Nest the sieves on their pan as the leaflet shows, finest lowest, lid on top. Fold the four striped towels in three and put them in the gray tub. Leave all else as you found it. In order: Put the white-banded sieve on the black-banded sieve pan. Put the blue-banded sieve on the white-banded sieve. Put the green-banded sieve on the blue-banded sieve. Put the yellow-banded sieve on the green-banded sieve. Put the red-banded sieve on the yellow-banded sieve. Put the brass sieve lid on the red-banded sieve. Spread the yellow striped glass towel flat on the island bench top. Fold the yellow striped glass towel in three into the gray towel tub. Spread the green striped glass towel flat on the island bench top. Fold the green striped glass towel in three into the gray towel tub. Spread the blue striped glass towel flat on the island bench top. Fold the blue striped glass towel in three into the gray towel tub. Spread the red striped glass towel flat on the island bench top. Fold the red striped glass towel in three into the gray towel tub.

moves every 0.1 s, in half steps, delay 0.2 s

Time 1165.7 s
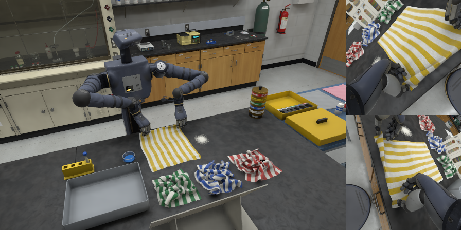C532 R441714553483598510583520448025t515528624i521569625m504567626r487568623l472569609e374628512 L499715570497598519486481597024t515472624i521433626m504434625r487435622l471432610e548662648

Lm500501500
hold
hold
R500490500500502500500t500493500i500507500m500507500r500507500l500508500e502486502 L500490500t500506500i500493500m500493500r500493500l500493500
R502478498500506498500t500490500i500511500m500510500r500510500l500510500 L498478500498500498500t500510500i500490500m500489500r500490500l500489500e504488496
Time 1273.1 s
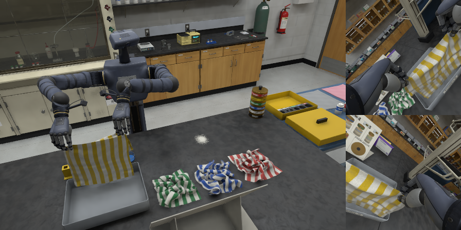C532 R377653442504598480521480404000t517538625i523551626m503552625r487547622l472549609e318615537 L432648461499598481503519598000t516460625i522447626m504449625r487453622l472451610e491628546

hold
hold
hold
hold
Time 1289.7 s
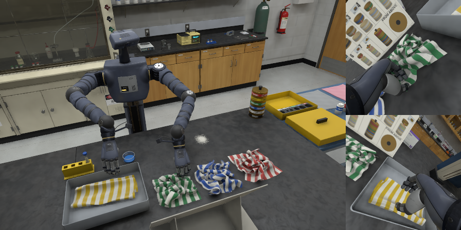C532 R424689446500600500522501402043t515518624i521576625m504576625r487577622l473579609e360628524 L498719460500600499485501599012t515469624i521444626m504441625r487445622l473443610e517659561

Lt500494500i500505499m500504500
Lt500494500m500504500
Lt500493500m500505501
Lt500498499i500502499m500505500
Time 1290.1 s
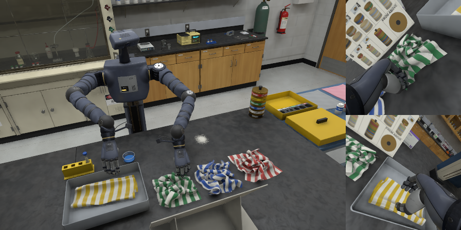C532 R424689446500600500522501402043t515518624i521576625m504576625r487577622l473579609e360628524 L498719460500600499485501599001t515464625i521450626m504447625r487453622l472451609e517659561

Lt501494499i500503499m500501500
Lt501485495i499508497m500502498
Lt502477492i499511495m501503497
Lt503472489i498514494m501505497
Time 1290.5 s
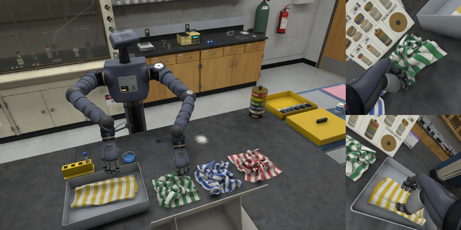C532 R424689446500600500522501402043t515518624i521576625m504576625r487577622l473579609e360628524 L498718460500600499485501599000t514464626i521450625m504451626r487453622l472451609e517659561

hold
Li497512495
hold
hold
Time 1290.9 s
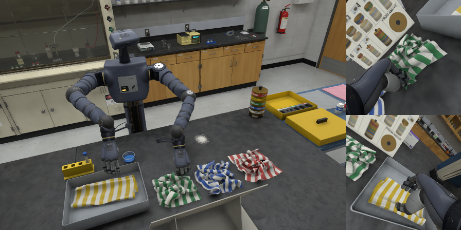C532 R424689446500600500522501402043t515518624i521576625m504576625r487577622l473579609e360628524 L498719460500600499485501599000t514461625i522452625m504450625r487453622l472451609e517659561

L500502506502502500500
L497496512502504500500
L488490521500508500500
L478484532500514500500
L471486538500518500500
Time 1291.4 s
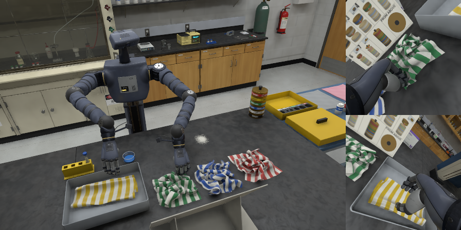C532 R424690446500600501522501402043t515518624i521576625m504576625r487577622l473579609e360628524 L498718461500600500487500599000t514460625i522452625m504450625r487453622l472451609e518659562

L467492538500518500500
L467496536502516500500
L469496534502516500500
L476496526500512500500
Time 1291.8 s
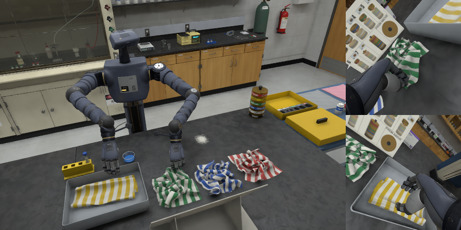C532 R424689446500600501522501402043t515518624i521576625m504576625r487577622l473579609e360628524 L491716470500600500500500600000t513460625i522452625m504450625r487453622l472451609e524659567

L487498517500508500500
L493500508
L498500502
hold
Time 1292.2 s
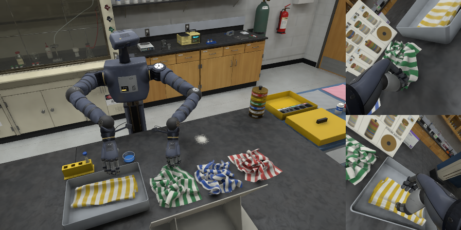C532 R424689446500600501522501402043t515518624i521576625m504576625r487577622l473579609e360628524 L487715475501600500508500600000t513460625i522452625m504450625r487453622l472451609e527659570

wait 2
L500498500
L496492504
L491484507
L487472513500502502500
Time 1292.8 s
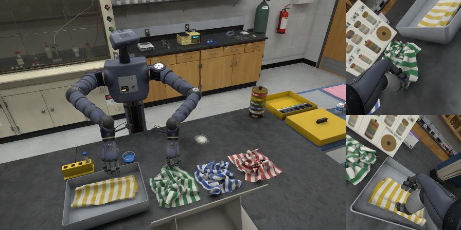C532 R424690446500600501522501402043t515518624i521576625m504576625r487577622l473579609e360628524 L487715475500600500508500600000t513460625i522452625m504450625r487453622l472451609e527659570

L483464517500504502500e512482507
L485468515e508482503
L489480509e504488500
L494490504
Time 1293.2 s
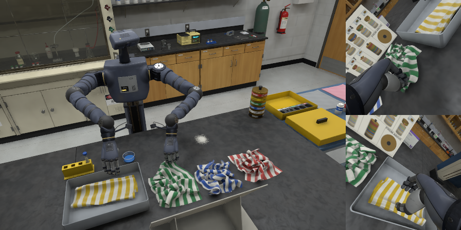C532 R424690446500600501522501402043t515518624i521576625m504576625r487577622l473579609e360628524 L484710478500600500510500600000t513460625i522452625m504450625r487453622l472451609e528657571

hold
hold
hold
B500500505
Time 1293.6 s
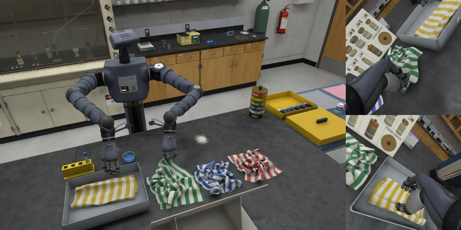C532 R424690446500600501522501402043t515518624i521576625m504576625r487577622l473579609e360628524 L483707479500600500510500600000t513460625i522452625m504450625r487453622l472451609e529655571

B500500518
L502500502 B500500537
R506500502 L506500502 B500500551
R510500505 L508500505 B500500558
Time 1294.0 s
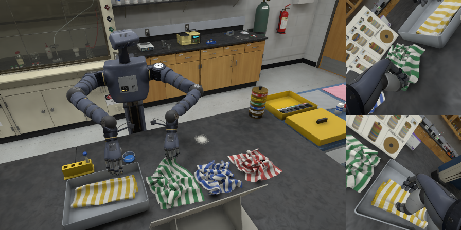C532 R430690446500600501525501403043t515518624i521576625m504576625r487577622l473579609e362628523 L487707481500600501506500600000t513460625i522452625m504450625r487453622l472451609e530655573

L506500502 B500500557
B500500548
R494498498 B500500532
L494498498 B500500513
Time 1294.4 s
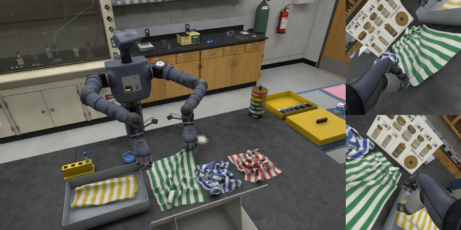C532 R463690453499600500541501409043t515518624i521576625m504576625r488577622l473579609e381628516 L514707497499600500489500599000t513460625i522452625m504450625r487453622l472451609e539655595

R492500497 L492498497
L494500498
hold
hold
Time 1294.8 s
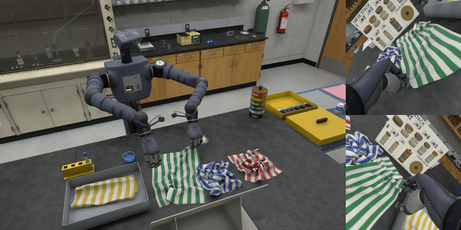C532 R469690455499600500545501411043t515518624i521576625m504576625r488577622l473579609e388628514 L518707501499600500485500599000t514460625i522452625m504450625r487453622l472451609e541655602

hold
R499502508i500501500r500501500
R497508514
R494514528
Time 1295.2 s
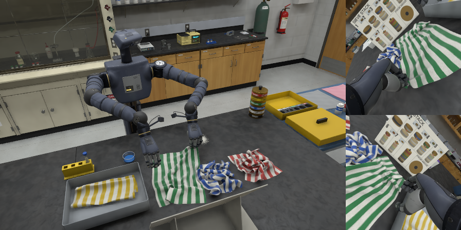C532 R469690455499600500545501411043t515518624i521576625m504576625r488577622l473579609e387628514 L518707501499600500485500599000t514460625i522452625m504450625r487453622l472451609e540655602

R495520542
R494526552500502500500
R494528558
R492530560
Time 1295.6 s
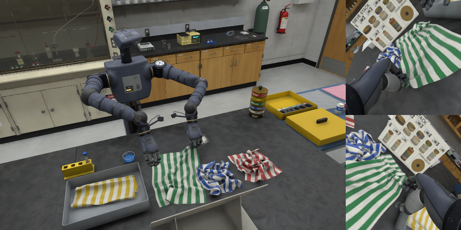C532 R468693462500600500544500410044t515517624i521577625m504576625r487577622l473579609e384627514 L518707501499600500485500599000t513460625i522452625m504450625r487453622l472451609e540655602

R492530560
R494530560500502500500
R492530560
R492532560
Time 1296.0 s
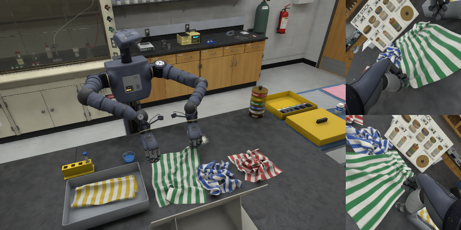C532 R466700475500600500544500410044t515517624i521577625m504576625r487577622l473579609e380626513 L518707501499600500485500599000t513460625i522452625m504450625r487453622l472451609e540655602

R494534560
R496540554
R497546544
R498550530500502500500
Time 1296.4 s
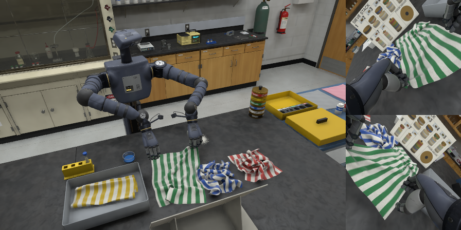C532 R465707488500600500543500410044t515517624i521577625m504576625r487577622l473579609e379627513 L518707501499600500485500599000t513460625i522452625m504450625r487453622l472451609e541655602

R499546518
R499536510
R500522504
hold
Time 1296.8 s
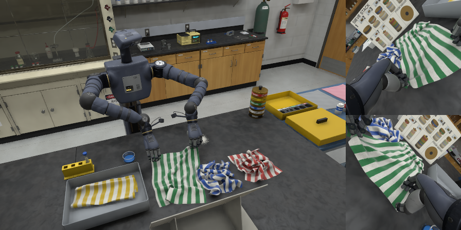C532 R465718494500600499542500409044t515517624i521577625m504576625r487577622l473579609e381632513 L518707501499600500485500599000t513460625i522452625m504450625r487453622l472451609e541655602

hold
R500506500t500499500
Rm500501500
Rt500504500i500497500m500496500r500496500l500496500
Ri500496500r500495500
Ri500496500m500495500r500495500l500495500
